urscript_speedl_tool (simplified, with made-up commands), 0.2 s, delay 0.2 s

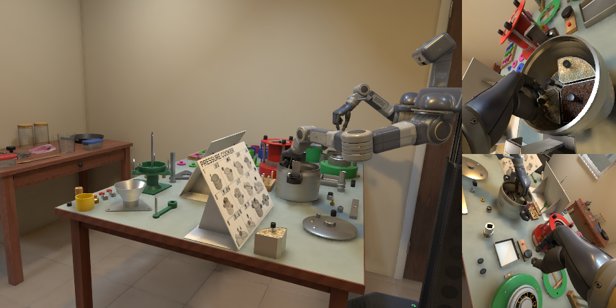R 601 201 1693, 0 100 0, -95 0 -31, 6, tips 15 32 125, 16 61 125, 6 44 74, -10 40 66, -22 39 59. L 284 380 1390, -18 98 2, 9 4 -99, 24, tips 15 -27 125, 24 -66 125, 7 -66 126, -10 -41 66, -21 -39 60. Base. Camera 493, 1 21 98, 100 -4 0

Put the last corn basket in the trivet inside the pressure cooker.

right: speedl(in_tool([0.000, 0.000, 0.000, 0.00, 0.00, 0.00]), a=5)
right: rq_move(240)
right: set_thumb([0.000, 0.000, 0.000])
right: set_index([0.000, 0.000, 0.000])
right: set_middle([0.000, 0.000, 0.000])
right: set_ring([0.000, 0.000, 0.000])
right: set_little([0.000, 0.000, 0.000])
left: speedl(in_tool([-0.039, 0.009, -0.183, 0.00, 0.00, 0.00]), a=5)
left: rq_move(177)
left: set_thumb([0.000, 0.000, 0.000])
left: set_index([0.000, 0.000, 0.000])
left: set_middle([0.000, 0.000, 0.000])
left: set_ring([0.000, 0.000, 0.000])
left: set_little([0.000, 0.000, 0.000])
set_base([0.000, 0.000, 0.00])
